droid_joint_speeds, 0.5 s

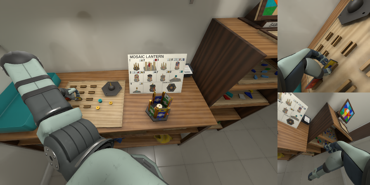R joints 169 53 58 123 79 -21 -25, 404 -251 422, 1 0 -100, 100 0 1, 81, tips 13 -10 103, 18 89 104, 3 90 105, -11 90 102. L joints 147 64 -69 90 -38 7 -38, 230 669 47, -1 0 -100, -83 -56 1, 19, tips 12 -24 104, 20 -55 106, 5 -55 105, -8 -34 55. Torso joints 738. Base. Head 33 53. Camera 114 42 684, 51 33 -80, 55 -84 0

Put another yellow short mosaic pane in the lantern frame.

[0.00, 0.00, 0.00, 0.00, 0.00, 0.00, 0.00, 0.00, 0.000, 0.000, 0.000, 0.000, 0.000, 0.000, 0.000, 0.000, 0.000, 0.000, 0.000, 0.000, -0.01, 0.03, 0.02, -0.02, 0.01, 0.03, 0.00, 0.92, 0.000, -0.010, 0.000, 0.000, 0.017, 0.000, 0.000, 0.014, 0.000, 0.000, 0.000, 0.000, 0.000, 0.000, 0.000, 0.000, 0.00, 0.00]
